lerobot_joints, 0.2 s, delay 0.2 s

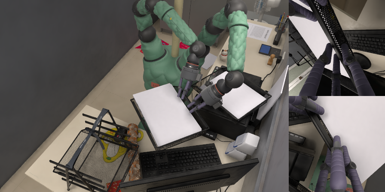R joints -62 13 51 66 -53 58 30, 429 238 1013, 62 0 -78, 66 -53 53, 21. L joints 27 -1 16 97 27 59 3, 487 313 1017, 34 -56 -75, -60 48 -63, 22. Torso joints 111. Camera 1233 501 1948, -57 -35 -75, -48 87 -4
{"right_j1.pos": -61.8, "right_j2.pos": 13.4, "right_j3.pos": 51.4, "right_j4.pos": 65.9, "right_j5.pos": -52.7, "right_j6.pos": 58.3, "right_j7.pos": 29.7, "right_grip.pos": 21, "left_j1.pos": 26.8, "left_j2.pos": -1.3, "left_j3.pos": 16.2, "left_j4.pos": 97.4, "left_j5.pos": 27.3, "left_j6.pos": 59.2, "left_j7.pos": 3.4, "left_grip.pos": 21, "t1.pos": 111.3}

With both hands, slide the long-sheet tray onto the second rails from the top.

{"right_j1.pos": -56.2, "right_j2.pos": -15.1, "right_j3.pos": 55.0, "right_j4.pos": 91.7, "right_j5.pos": -54.7, "right_j6.pos": 47.1, "right_j7.pos": 17.0, "right_grip.pos": 0, "left_j1.pos": 12.8, "left_j2.pos": -18.1, "left_j3.pos": 17.0, "left_j4.pos": 120.3, "left_j5.pos": 29.7, "left_j6.pos": 38.3, "left_j7.pos": 20.6, "left_grip.pos": 0, "t1.pos": 111.4}
